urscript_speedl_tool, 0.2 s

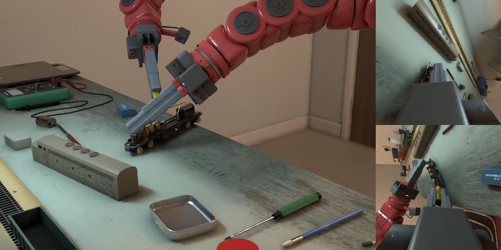R -67 221 863, 16 56 -81, -11 83 55, 10. L -90 240 712, -77 57 -27, -61 -78 11, 0. Camera 1140, -1 32 95, 100 3 0

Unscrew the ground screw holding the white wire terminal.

speedl(in_tool([-0.003, 0.000, 0.004, 0.00, 0.00, 0.00]), a=5) # right
rq_move(253) # right
speedl(in_tool([0.000, 0.000, 0.000, 0.00, 0.00, 0.00]), a=5) # left
rq_move(255) # left
